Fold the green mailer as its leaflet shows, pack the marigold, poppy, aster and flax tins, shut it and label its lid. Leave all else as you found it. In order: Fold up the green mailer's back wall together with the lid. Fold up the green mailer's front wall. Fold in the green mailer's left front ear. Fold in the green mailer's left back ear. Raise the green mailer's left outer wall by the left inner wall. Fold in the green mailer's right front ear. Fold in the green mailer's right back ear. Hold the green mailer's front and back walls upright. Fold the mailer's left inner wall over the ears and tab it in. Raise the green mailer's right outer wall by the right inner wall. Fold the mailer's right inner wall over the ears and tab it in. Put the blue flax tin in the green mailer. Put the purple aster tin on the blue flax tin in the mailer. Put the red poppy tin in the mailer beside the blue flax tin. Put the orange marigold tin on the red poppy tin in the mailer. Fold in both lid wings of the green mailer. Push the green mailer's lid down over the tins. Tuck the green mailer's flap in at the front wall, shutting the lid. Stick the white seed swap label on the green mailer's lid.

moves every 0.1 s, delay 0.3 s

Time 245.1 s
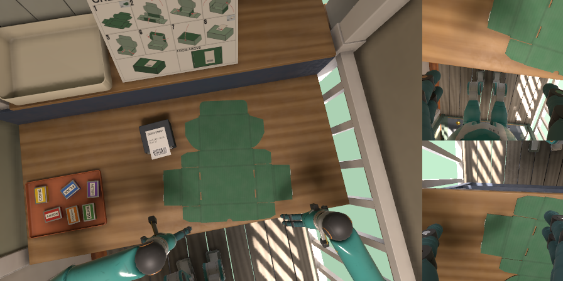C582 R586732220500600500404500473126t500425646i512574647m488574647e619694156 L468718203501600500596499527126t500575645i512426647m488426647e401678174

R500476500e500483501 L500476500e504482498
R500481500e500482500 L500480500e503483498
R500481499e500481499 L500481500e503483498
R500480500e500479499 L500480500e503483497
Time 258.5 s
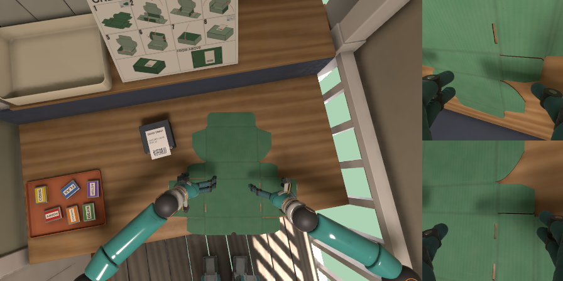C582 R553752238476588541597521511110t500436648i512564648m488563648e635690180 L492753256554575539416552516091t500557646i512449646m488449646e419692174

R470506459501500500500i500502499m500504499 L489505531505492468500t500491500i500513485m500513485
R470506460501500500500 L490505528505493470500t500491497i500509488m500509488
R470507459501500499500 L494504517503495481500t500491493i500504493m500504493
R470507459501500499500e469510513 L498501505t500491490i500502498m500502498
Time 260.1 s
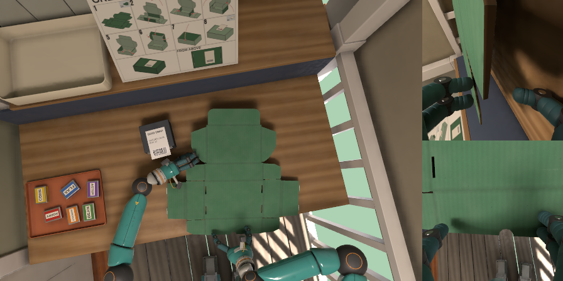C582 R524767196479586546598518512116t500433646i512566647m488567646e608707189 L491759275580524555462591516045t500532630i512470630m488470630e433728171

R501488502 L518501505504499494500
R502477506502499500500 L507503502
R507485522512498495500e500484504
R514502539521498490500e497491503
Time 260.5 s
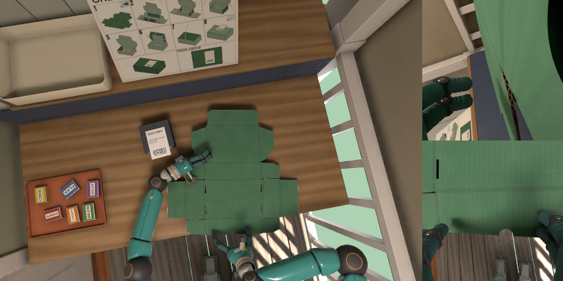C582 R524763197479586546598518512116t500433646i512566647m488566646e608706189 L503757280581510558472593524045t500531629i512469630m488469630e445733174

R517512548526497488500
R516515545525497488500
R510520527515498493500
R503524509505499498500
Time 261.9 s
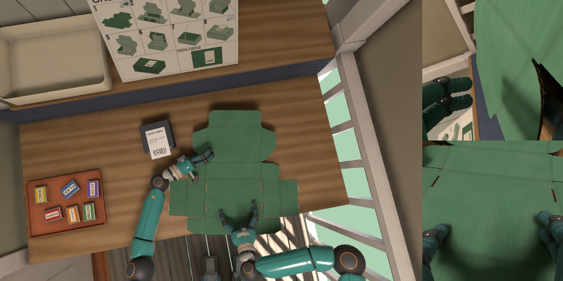C582 R531768219489562577598493519116t500433645i512566647m488567646e606707190 L503757280581510558471593524046t500532630i512469630m488469630e445733174

L499480477516517501500t500497499
L499485476517517505500
L499492477517516508500
Rm500496502 L499496479518515510500t500496498
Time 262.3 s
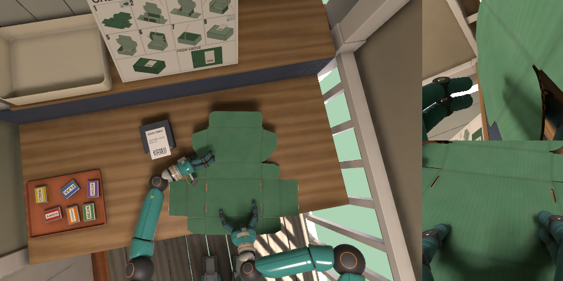C582 R531768219490563577598493519117t500433645i512566647m488567646e606707190 L504751273589503545476587543047t500534630i512469630m488469630e444732174

Rm500495502 L499499480517515511500
L499500481515516512500
L499501481515515514500t500496499
L499502480515514515500
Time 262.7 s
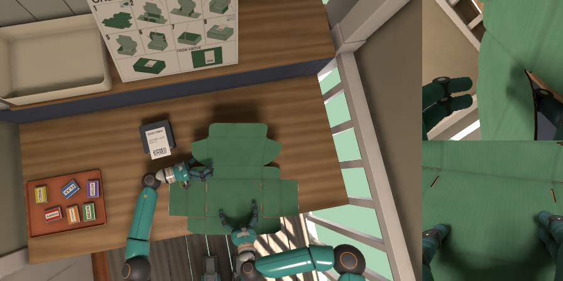C582 R531768219490563577598493519117t500433645i512566647m488567646e606707190 L504749262597507524478568570046t500533629i512469630m488469630e442729176

Rm500495502 L499504479515513515500
L499504478516512514500
Rm500494502 L498507475518511512500
L498510472520510509500t500497500
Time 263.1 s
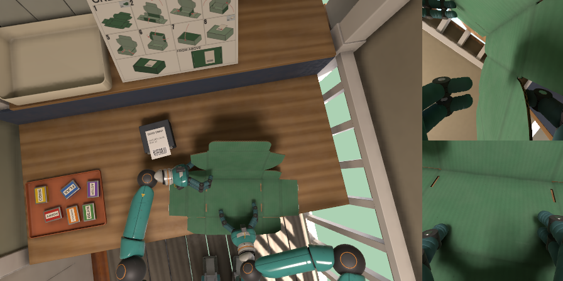C582 R531768219490563577598493519117t500433645i512566647m488567646e606707190 L504749254597523508481548586045t500532629i512469630m488469630e437724176

L499513470518506505500
L500515469514503502500
L500516473510502501500
L500514480507501501500
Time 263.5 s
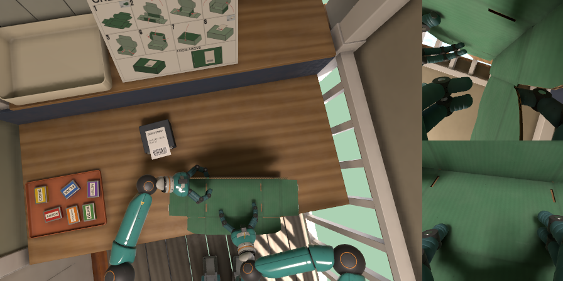C582 R531768219490563577598492519117t500433645i512566647m488567647e606707190 L503752243593537502490519598044t500531629i512469630m488469630e427726168

Rm500493502 L500508489t500499500
Rt500501501 L501501499499500499500
L501491517493499499500
Rm500493501 L501484533487497498500t500499500i500501500m500501500
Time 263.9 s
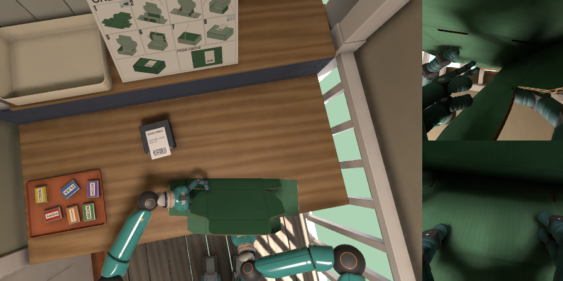C582 R531768219490563577598492519117t500433645i512566647m488567647e606707190 L503758232592539506492504600045t500531630i512469630m488469630e420729160

L501484540482495496500t500501500i500500501m500500501
L501489538478493494500
Rt500502500m500493502 L501493532478490492500
L499495528480487490500
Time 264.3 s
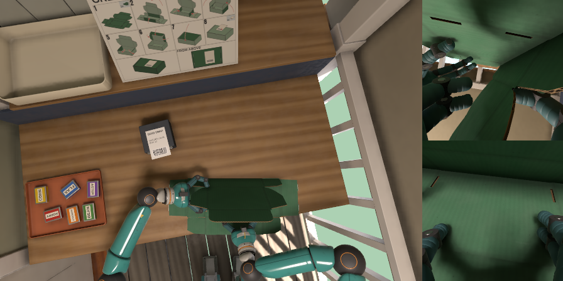C582 R531768219490563577598493519117t500432646i512566647m488566646e606707190 L503753241593537503490517598044t500531630i512470630m488470630e428725170

L496497527480486489500
L492498526481485491500
L479501520485487502500
Rm500492503 L465502513489491514500
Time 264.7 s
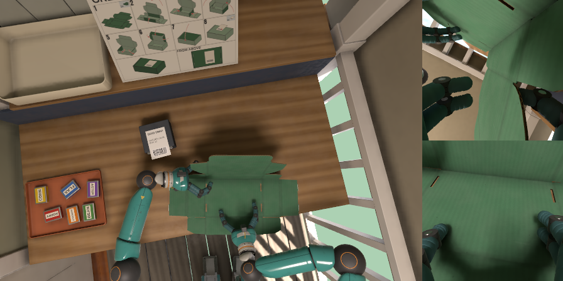C582 R531768219489563577598493519117t500432645i512566647m488567646e606707190 L503749256597523509479553582045t500532630i512469631m488469631e439723177

L461501504495498522500
Rt500502501 L465502496500505523500i500500499m500500499
L479502496502505515500
L493502499
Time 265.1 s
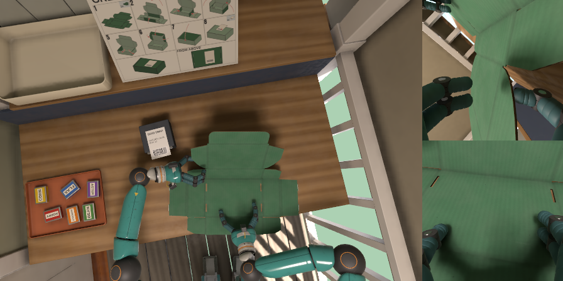C582 R531768219490563577598493519117t500432645i512566647m488567646e606707190 L492749261592535517463562569045t500532630i512469631m488469631e433716178

Rm500491503
Rm500491502
hold
Rt500503501
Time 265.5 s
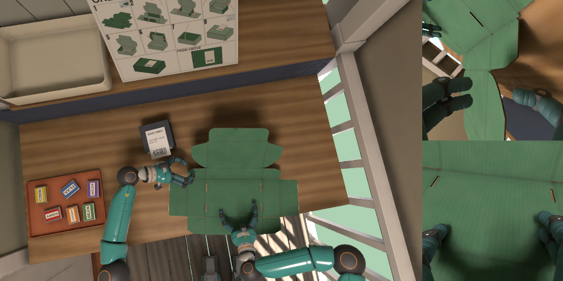C582 R531768219490563577598492519117t500432645i512566647m488567647e606707190 L485750259585551514456554572045t500532630i512469630m488469630e430712178

L501502502
hold
L500502502
hold
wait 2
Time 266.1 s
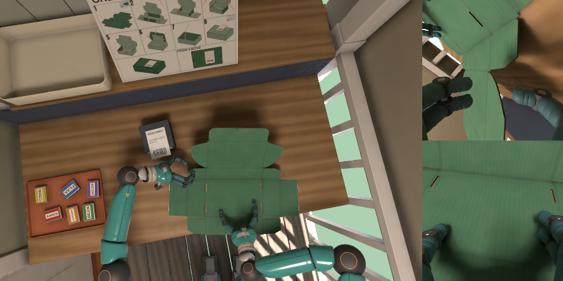C582 R531768219490563577598492519117t500432645i512566647m488567646e606707190 L485750260585551514456554572045t500532630i512469630m488469630e431712178

R509496507494501500500t500504501m500490503 L499500487509506507500
R518485515489504500500 L498500472518512514500
R524485527482507500500t500501500m500498501 L497499464521514516500e462496471
R528495532474509500500t500498499m500506498 L498498463521515515500e467494472
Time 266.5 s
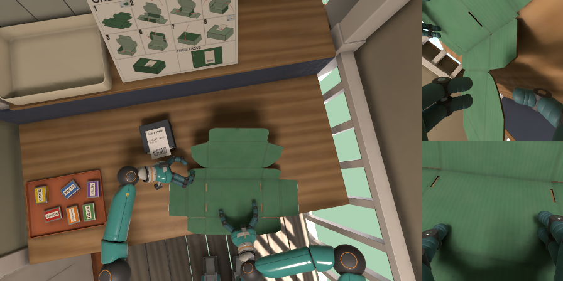C582 R533768219491565575598492519113t500434646i512566647m488562648e608705190 L485751258583554513457548576045t500532630i512469630m488469630e428712176

R530501535471511501500m500507498 L498499464522515515500
R527505533473511501500m500506498 L498501464521515515500
R516512520483507501500t500499500 L499499464521515515500
R505521505 L499500463521515515500
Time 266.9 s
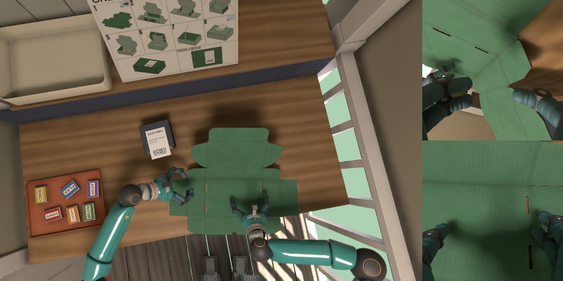C582 R545765233500587549600496507113t500434646i512566647m488563648e616694189 L483750242571568517467510594045t500532630i512469630m488469630e412709163

R500517499 L502501462521515515500
L506503463519514514500
L513506467515511512500
Rm500496502 L520508471512508509500
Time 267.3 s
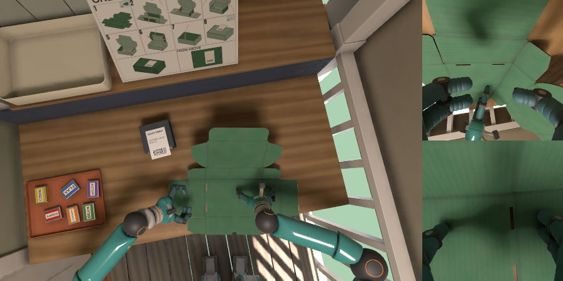C582 R548768238503593537600496501117t500433645i512566647m488569645e614695190 L483750226558576527491473596045t500532630i512469630m488469630e402701152

L526510477508505505500
Rm500495502 L531511483503503502500
L533512486
Rm500494502 L533512487500500500500
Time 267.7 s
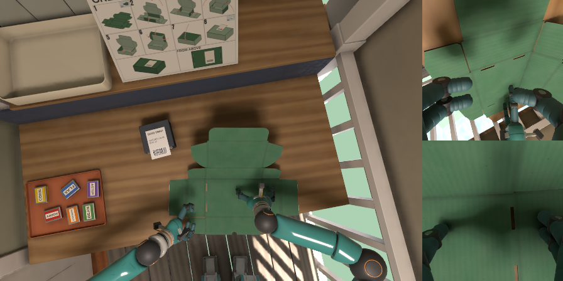C582 R548768238503593537600496501117t500433645i512566647m488569645e614695190 L490753213551578535508455589045t500532630i512469630m488469630e400700149

Rm500494503 L533512487
Rm500493503 L533512487e520524515
L533512487e522523515
L533513487e524525514
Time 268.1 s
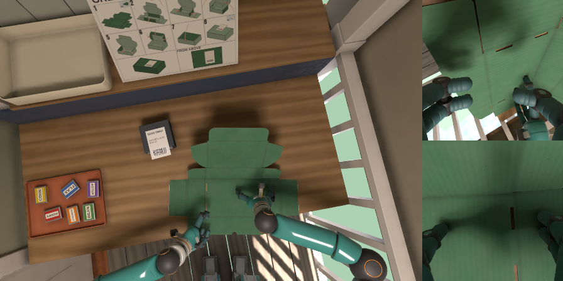C582 R548768238503593537600496501118t500432645i512566647m488568646e614695190 L505759206551578535509455589045t500532630i512469630m488469630e407712156

Rm500492503 L532513487e525527513
Rt500501501 L530511488e525524511
L519507492
Rt500502501m500491503
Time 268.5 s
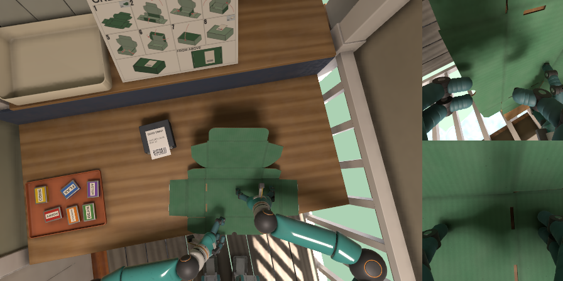C582 R548768238504593537600496501118t500432645i512566647m488568646e614695190 L519764200551579535509455589045t500532630i512469630m488469630e417722162

hold
Rm500495502
Rt500505501i500497500
Rt500508502i500495501m500493502
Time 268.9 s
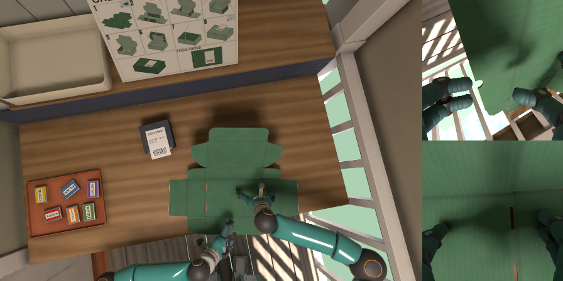C582 R548768238504593537600496501117t500432646i512566647m488568647e614695190 L524765198551579535509455589045t500532630i512469630m488469630e421726164

L500506501
Rt500506501 L501515501
Rt500505501i500499500m500493502 L501522500
Rt500504501i500501500m500494502 L501523500
Rt500503501 L501517508
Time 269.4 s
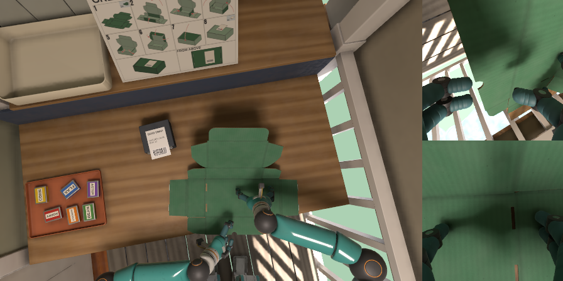C582 R548768238503593537600496501114t500434646i512561648m488569646e614695190 L524768198551579535509455589045t500532630i512469630m488469630e421728162

Rt500502500i500503499m500495501 L501507523e504495507
L499501526
Rt500501500i500502499m500496501 L499501515
Ri500502500 L500493505t500501501
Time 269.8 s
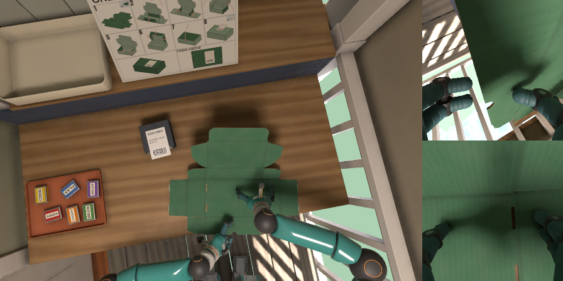C582 R548768238503593537600496501115t500434646i512562648m488569646e614695190 L525775200552578535509455589044t500531628i512469630m488469630e423730162

L500479503
Ri500501500 L501469507
Rt500501501 L501467513
L501470521i500503500m500505499
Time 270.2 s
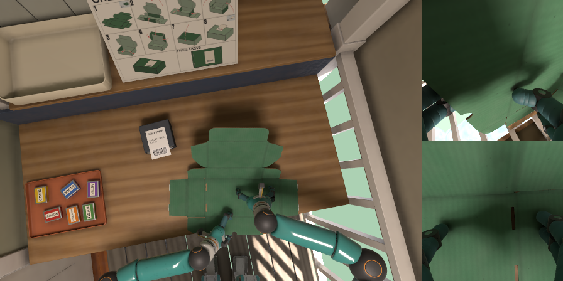C582 R548768238503593537600496501117t500433645i512565647m488569645e614695190 L524771206551579535509455589046t500532629i512469630m488468631e423727164

L501476528i500502500m500507498e504480515
L500484534m500508498
L501493537i500506499
Rt500502500 L501500534i500508498m500506498
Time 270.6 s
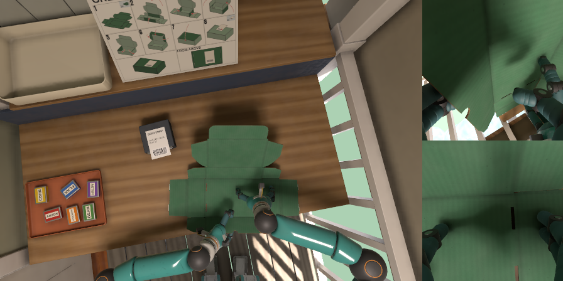C582 R548768238503593537600496501117t500433646i512565647m488569645e614695190 L524760211551579535509455589049t500532630i512466632m488465632e424720170

Ri500499500 L500506528i500510498m500502499
Rt500503501m500494502 L501507520i500511497m500498500
Li500512497m500497501
Rt500502501m500494502 L500499498
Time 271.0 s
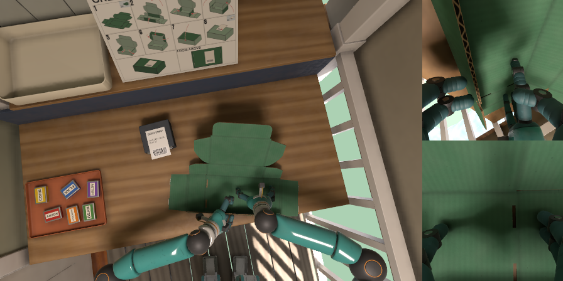C582 R549768238503593537600496500118t500433645i512565647m488570645e614695190 L524758225551579534509455589047t500532630i512463632m488472630e427717173

L500495483i500509499
L500496473
L500502469
L495509471499501502500i500502500e489501491
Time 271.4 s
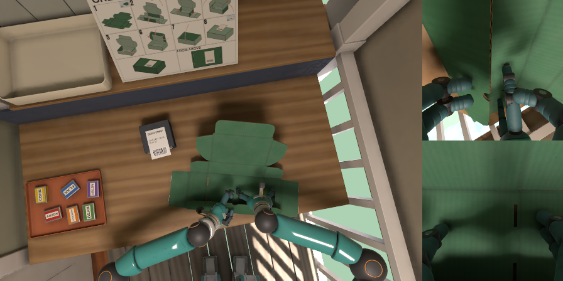C582 R549768238503593537600497500117t500433646i512564647m488570645e614695190 L524758225551579534509455589044t500532630i512472629m488470630e427718173

L485514476497502504500i500498501
L472512485495504508500i500495501
L460508494493506512500i500494501
L453503499491507514500
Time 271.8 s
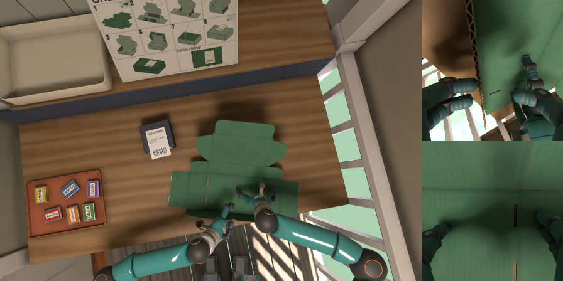C582 R549768238503593537600497500117t500433646i512564647m488570645e614695190 L523759213550580534511456589042t500532630i512476629m488470631e422718169

L451502500490507514500
L451502501491507514500
L452503501491507514500
L463502500493505511500
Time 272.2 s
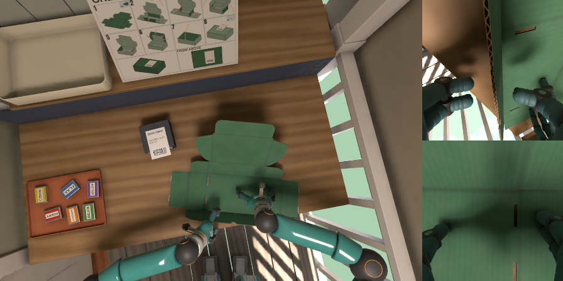C582 R549768238503593537600497500117t500433646i512564647m488570645e614695190 L505762209538590521525469592045t500532630i512470630m488470631e414708165

L483501500
L497501501499501502500
hold
hold
